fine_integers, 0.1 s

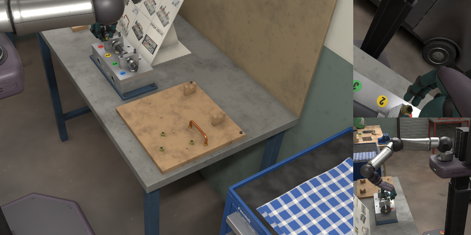R 502 179 119, 0 1 -100, -100 7 0, 20, tips 15 29 124, 24 64 126, 6 65 125, -10 40 66, -22 39 59. Base. Camera -12 -1066 971, 41 60 -69, 84 -53 3
50223,17854,11940,-21394,22943,84,1995,1467,2949,12413,2384,6434,12588,620,6453,12502,-987,4014,6561,-2160,3910,5913,0,0,0

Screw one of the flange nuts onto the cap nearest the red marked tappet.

50243,17885,11961,-22241,22264,-53,1642,1467,3149,12413,2384,6034,12488,620,6253,12502,-997,4033,6539,-2149,3886,5930,-5,9,0
